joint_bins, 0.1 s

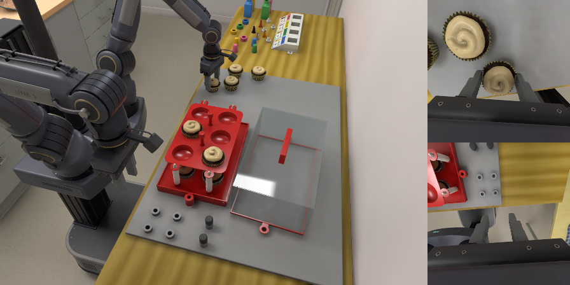R joints -8 1 -10 90 -20 88 -2, 381 -326 263, 0 0 -100, 0 -100 0, 36. L joints -1 18 -24 111 -16 46 -27, 386 355 45, 0 0 -100, -27 -96 0, 59. Torso joints 510. Base. Camera 665 -670 800, -18 67 -72, 97 26 0

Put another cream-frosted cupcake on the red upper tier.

128 128 128 128 128 128 128 83 128 128 128 128 128 128 128 130 128 128 128 128
